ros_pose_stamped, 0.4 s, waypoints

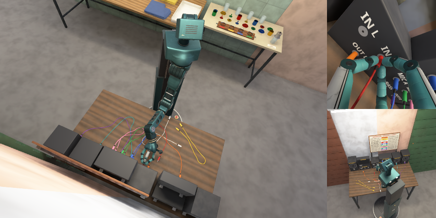R 574 -217 112, 83 -42 -36, -23 -86 46, 11, tips 0 -16 151, 9 5 149, -13 8 152. Base. Camera 806 -231 1374, -46 12 -88, 6 99 11
pose: {position: {x: 0.5736, y: -0.2172, z: 0.1115}, orientation: {x: 0.825, y: 0.022, z: 0.498, w: 0.268}}
gripper: {position: 0.0110}
thumb: {thumb_x: 0.0000, thumb_y: -0.0157, thumb_z: 0.1512}
index: {index_x: 0.0090, index_y: 0.0052, index_z: 0.1494}
middle: {middle_x: -0.0132, middle_y: 0.0076, middle_z: 0.1517}
base: {forward: 0.0000, left: 0.0000, turn_left: 0.000}

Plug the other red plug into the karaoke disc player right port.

pose: {position: {x: 0.5299, y: -0.1846, z: 0.1392}, orientation: {x: 0.832, y: 0.021, z: 0.488, w: 0.262}}
gripper: {position: 0.0173}
thumb: {thumb_x: 0.0000, thumb_y: -0.0171, thumb_z: 0.1516}
index: {index_x: 0.0144, index_y: 0.0080, index_z: 0.1514}
middle: {middle_x: -0.0157, middle_y: 0.0089, middle_z: 0.1522}
base: {forward: -0.0003, left: 0.0000, turn_left: 0.000}
